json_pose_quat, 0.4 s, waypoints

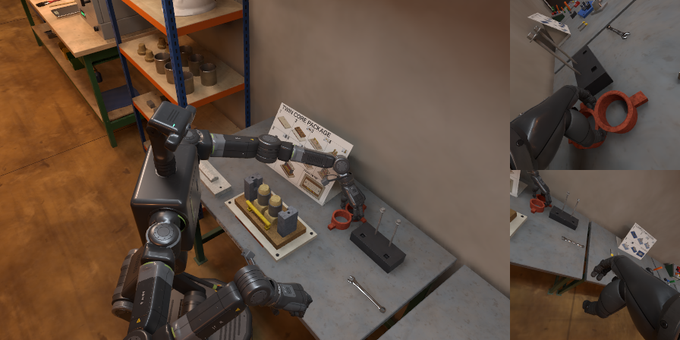R 375 -392 1163, 0 0 -100, 95 31 0, 50, tips 15 14 124, 23 79 126, 6 80 126, -10 40 66, -22 39 59. L 668 182 886, 0 0 -100, -60 80 1, 44, tips 16 -19 124, 23 -75 125, 7 -81 125, -10 -40 63, -21 -39 58. Base. Camera 299 -924 2185, -2 72 -69, 100 2 0
{"right": {"position": [0.375, -0.392, 1.163], "rotation": [0.000, 0.586, 0.810, 0.001], "gripper": 0.050, "thumb": [0.015, 0.014, 0.124], "index": [0.023, 0.079, 0.126], "middle": [0.006, 0.080, 0.126], "ring": [-0.010, 0.040, 0.066], "little": [-0.022, 0.039, 0.059]}, "left": {"position": [0.668, 0.182, 0.886], "rotation": [0.001, 0.316, -0.949, -0.002], "gripper": 0.044, "thumb": [0.016, -0.019, 0.124], "index": [0.023, -0.075, 0.125], "middle": [0.007, -0.081, 0.125], "ring": [-0.010, -0.040, 0.063], "little": [-0.021, -0.039, 0.058]}, "base": [0.000, 0.000, 0.000]}

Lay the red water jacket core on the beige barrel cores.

{"right": {"position": [0.374, -0.391, 1.163], "rotation": [0.001, 0.586, 0.810, 0.001], "thumb": [0.015, 0.014, 0.125], "index": [0.023, 0.080, 0.126], "ring": [-0.010, 0.040, 0.065], "little": [-0.021, 0.040, 0.060]}, "left": {"position": [0.666, 0.183, 0.919], "gripper": 0.029, "thumb": [0.016, -0.035, 0.121], "index": [0.022, -0.066, 0.123], "middle": [0.006, -0.072, 0.123], "ring": [-0.010, -0.040, 0.058], "little": [-0.021, -0.040, 0.054]}}
